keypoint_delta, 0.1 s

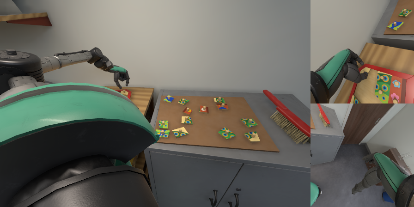R 397 153 -206, 0 100 -1, 87 1 50, 96, tips 15 -12 123, 21 106 124, 4 106 125, -13 107 122, -28 104 102. L -210 365 677, -1 100 1, -71 0 -70, 15, tips 15 -26 124, 15 -68 125, 6 -44 73, -10 -40 65, -22 -41 58. Base. Head 60 35. Camera 1357, -4 60 80, 100 7 0

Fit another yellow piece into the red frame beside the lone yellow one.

R500500500t500500500i500500500r500500500 L509500480493501503512501493t500500500i500500500m500500501r500500501l500501501 E500500
